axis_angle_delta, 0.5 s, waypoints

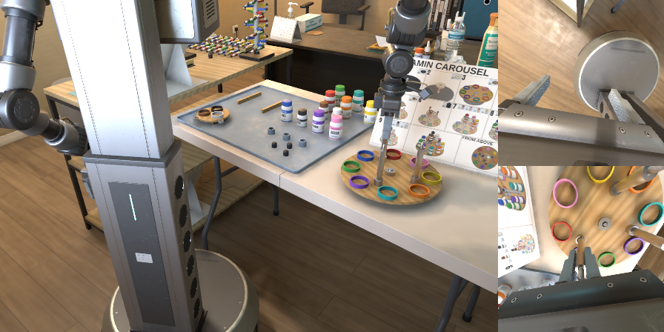R 161 -634 845, 0 0 -100, -99 13 0, 15. L 95 248 584, 8 -3 -100, -13 -99 2, 110. Base. Camera -934 -457 1373, 84 17 -51, 18 -98 -3

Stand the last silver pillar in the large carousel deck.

right position: 0.3 0.1 -0.7; rotation: -0.66 0.74 0.11 0.5; gripper: 0.0
left position: 0.0 0.0 0.0
base: 0.0 0.0 0.0
